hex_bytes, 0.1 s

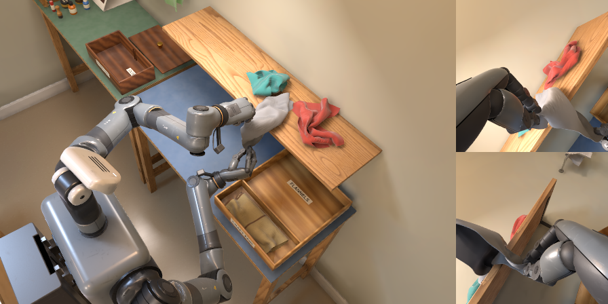R 131 1133 795, 39 -32 86, 89 -12 -44, 0, tips 16 38 124, 24 48 124, 6 49 125, -13 47 121. L 103 961 793, 21 85 48, -85 41 -35, 0, tips 13 -37 124, 24 -50 125, 6 -51 125, -13 -47 121. Base. Camera 2259, 4 82 57, 100 -5 0

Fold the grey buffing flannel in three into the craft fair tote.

80F83A7D48C47F278AFFF80080080080080080080080080080080080081980B802800800800FFF800800800800800800800800800800800800800800800
